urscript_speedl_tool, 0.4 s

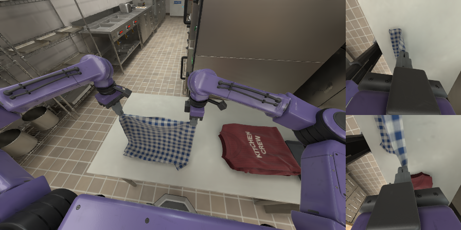R 92 422 311, 0 100 -2, 12 2 99, 2. L -249 401 355, -1 100 -2, 48 2 88, 2. Base. Head 8 50. Camera 691, 0 77 64, 100 0 0

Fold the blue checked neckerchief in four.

speedl(in_tool([-0.003, 0.106, 0.094, -0.05, 0.01, 0.00]), a=5) # right
rq_move(241) # right
speedl(in_tool([0.037, 0.099, 0.095, -0.05, 0.01, -0.12]), a=5) # left
rq_move(255) # left
set_base([0.000, 0.000, 0.000])
set_head([0.00, 0.00])
